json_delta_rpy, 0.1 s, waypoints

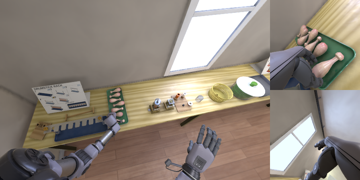R 447 -165 519, 89 -5 -45, 45 1 89, 96, tips 15 -12 123, 26 105 124, 5 106 125, -16 106 122, -40 102 103. L 348 364 45, -22 -4 -98, -75 -63 19, 51, tips 15 -14 125, 23 -80 126, 5 -80 125, -11 -40 66, -27 -38 59. Base. Camera 218 38 1043, 45 30 -84, 55 -83 0

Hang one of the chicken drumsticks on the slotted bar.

{"right": {"position": {"x": -0.1, "y": -0.2, "z": -0.2}, "index": {"index_x": 0.0, "index_y": -0.1, "index_z": 0.0}, "ring": {"ring_x": 0.0, "ring_y": -0.1, "ring_z": 0.0}}, "left": {"position": {"x": -3.2, "y": -0.7, "z": -14.4}, "rotation": {"roll": -0.1, "pitch": 0.1, "yaw": -0.9}, "grip": 0.52, "thumb": {"thumb_x": 0.1, "thumb_y": -0.1, "thumb_z": 0.0}, "index": {"index_x": 0.1, "index_y": -0.2, "index_z": 0.0}, "ring": {"ring_x": -0.3, "ring_y": 0.2, "ring_z": -1.7}, "little": {"little_x": -0.2, "little_y": -0.1, "little_z": -0.1}}, "base": {"forward": 0.1, "left": 0.0, "turn_left": 0.0}}
